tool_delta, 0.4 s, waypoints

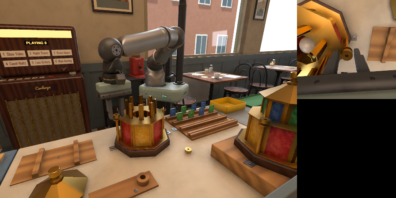R -121 230 518, 0 100 0, -84 0 -54, 31. Base. Camera 362, -1 32 95, 100 2 0

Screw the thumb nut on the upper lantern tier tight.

R499500499500500399500 B500500500
